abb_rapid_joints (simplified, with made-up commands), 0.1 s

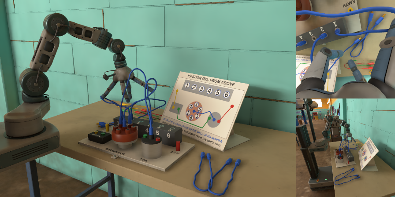R joints -45 65 19 100 9 51 -62, 565 -68 148, 12 -15 -98, 83 56 1, 25, tips 0 -22 158, 133 0 129, 0 22 157, -124 0 138. Torso joints 576. Base. Camera -401 -1074 529, 71 65 -27, 67 -75 -2
MoveAbsJ [-44.6,65.2,18.7,100.4,8.9,51.3,-62.0], v10, fine, tool0;
g_MoveTo 25.3;
Set_thumb [0.0,-22.1,157.9];
Set_index [132.7,0.0,128.9];
Set_middle [0.0,22.2,157.3];
Set_ring [-124.2,0.0,137.6];
Set_torso [575.5];
Set_base [0.0,0.0,0.0];

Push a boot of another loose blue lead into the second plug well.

MoveAbsJ [-50.6,68.8,16.2,98.5,15.3,50.7,-66.6], v300, fine, tool0;
g_MoveTo 25.2;
Set_thumb [0.0,-22.0,157.9];
Set_index [146.1,0.0,108.9];
Set_middle [0.0,21.9,157.2];
Set_torso [577.2];
